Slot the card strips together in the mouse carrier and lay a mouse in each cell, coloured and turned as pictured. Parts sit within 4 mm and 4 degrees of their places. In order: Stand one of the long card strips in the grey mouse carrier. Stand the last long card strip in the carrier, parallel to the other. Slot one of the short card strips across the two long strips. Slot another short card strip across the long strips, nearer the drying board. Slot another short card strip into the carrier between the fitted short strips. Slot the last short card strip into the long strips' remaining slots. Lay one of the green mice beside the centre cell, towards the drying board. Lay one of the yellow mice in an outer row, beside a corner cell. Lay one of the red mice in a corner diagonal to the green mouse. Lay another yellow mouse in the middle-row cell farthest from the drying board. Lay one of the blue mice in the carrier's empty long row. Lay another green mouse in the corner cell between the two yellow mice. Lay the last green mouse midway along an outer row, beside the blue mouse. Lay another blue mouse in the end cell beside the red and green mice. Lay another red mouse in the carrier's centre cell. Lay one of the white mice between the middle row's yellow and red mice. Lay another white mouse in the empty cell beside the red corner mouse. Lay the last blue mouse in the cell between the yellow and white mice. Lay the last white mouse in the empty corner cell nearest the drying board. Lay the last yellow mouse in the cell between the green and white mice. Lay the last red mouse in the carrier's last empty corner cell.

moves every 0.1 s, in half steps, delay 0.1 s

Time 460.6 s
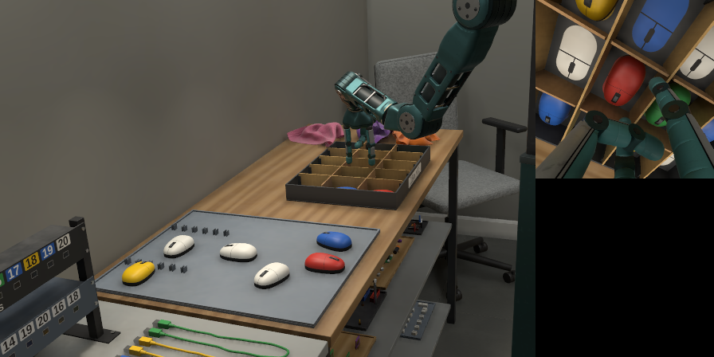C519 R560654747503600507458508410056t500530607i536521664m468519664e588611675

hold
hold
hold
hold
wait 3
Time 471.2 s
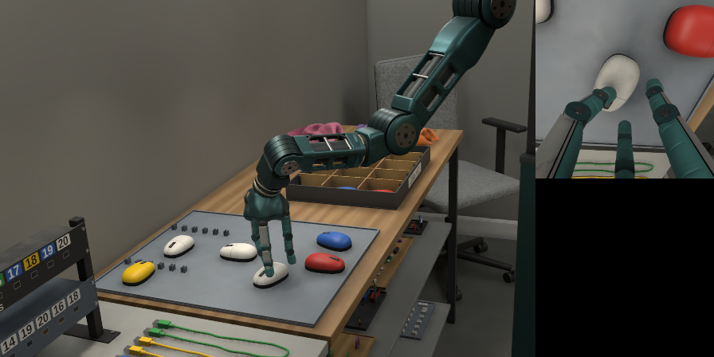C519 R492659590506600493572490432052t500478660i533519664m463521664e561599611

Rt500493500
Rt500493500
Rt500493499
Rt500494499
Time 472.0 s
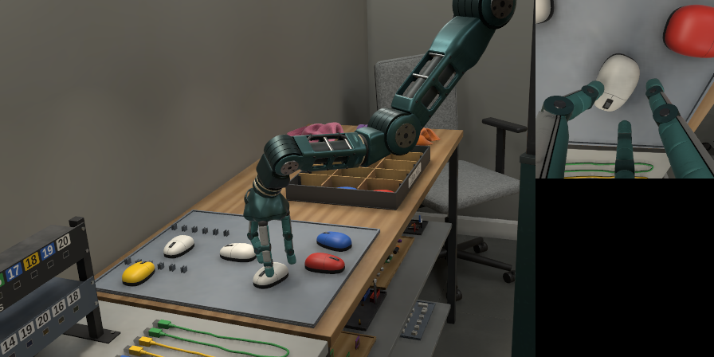C519 R492659590506600493572490432063t500462658i533519664m463521664e561599611

Rt500495498
Rt500495498
Rt500496497
Rt500496497
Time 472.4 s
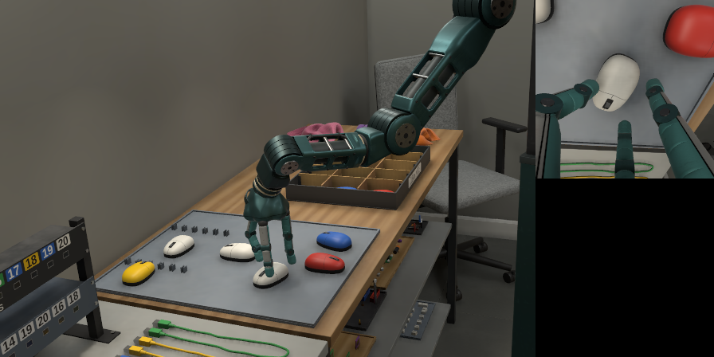C519 R492659590506600493572490432067t500457656i533519664m463521664e561599611

Rt500495497
Rt500495499
hold
R501502502
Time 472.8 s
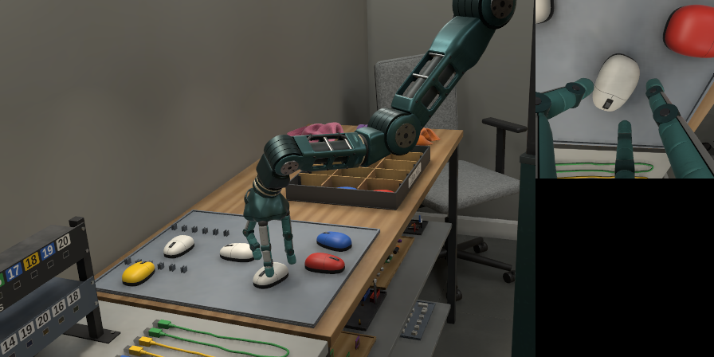C519 R492659590506600493572490432070t500451653i533519664m463521664e561599611

R500508506
R499516509502502499500
R498526507
R497530503500500500500
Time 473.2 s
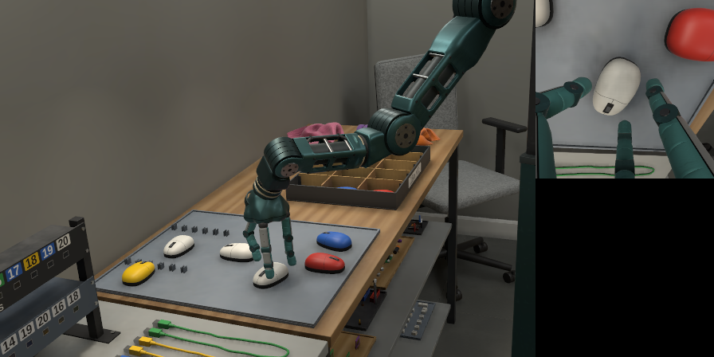C519 R492661591507600494572491431071t500450653i533519664m463521664e561599611

R501528502
R500520500
hold
R500502500
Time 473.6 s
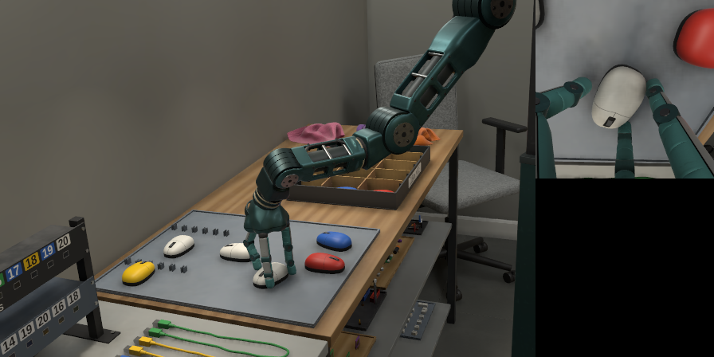C519 R492666592507600493572490431071t500450653i533519664m463522664e560599611

hold
hold
Rt500511500
Rt500512502
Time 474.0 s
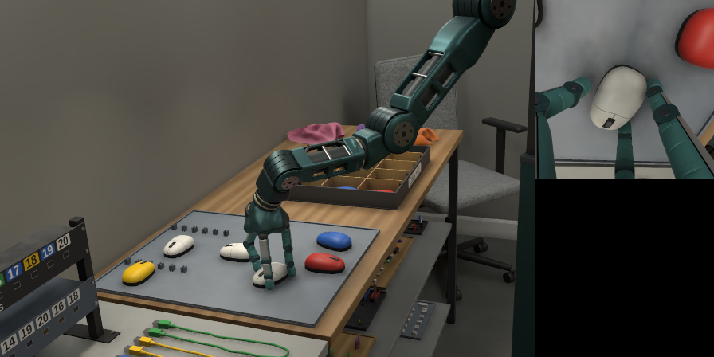C519 R492667592507600494572491431071t500450653i533519664m463522664e560599611

Rt500507504
Rt500508503
Rt500508503
Rt500508503
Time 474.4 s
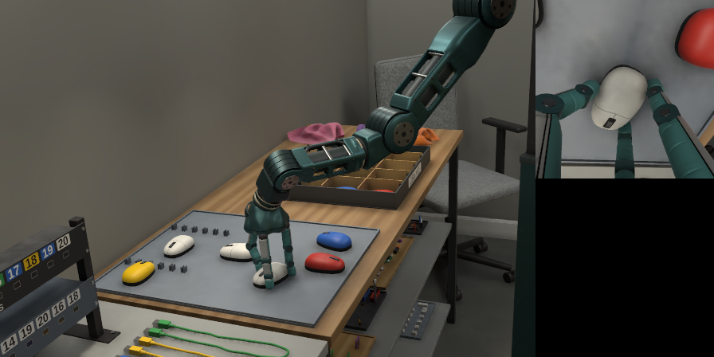C519 R492667592507600494572491431065t500460657i534519664m462522664e560599611

Rt500509502
Rt500514500m502499500
Ri502502500m503499500
Ri501501500m504498500
